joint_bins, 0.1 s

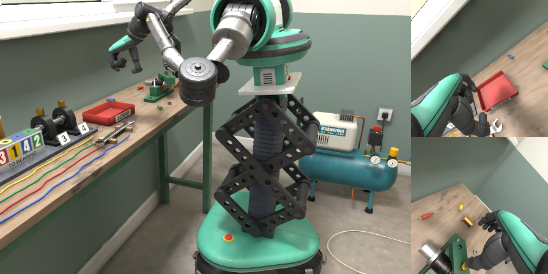R joints 124 15 -118 102 -83 101 -24, 453 -84 944, 0 -1 -100, 20 -98 1, 76, tips 15 1 125, 21 93 126, 4 90 126, -13 91 122, -28 93 108. L joints 9 64 10 138 55 -88 38, 422 288 971, 1 1 -100, -100 0 -1, 31, tips 16 -15 107, 16 -78 108, 6 -44 75, -10 -40 66, -22 -39 60. Torso joints 230. Base. Camera -218 1233 1227, 32 -86 -40, -94 -35 1

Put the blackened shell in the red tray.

129 128 129 133 123 125 121 255 128 123 126 128 132 126 128 133 127 128 134 127 128 131 126 128 128 128 128 128 128 128 81 128 128 128 128 128 128 128 128 128 128 128 128 128 128 128 128 128 128 128
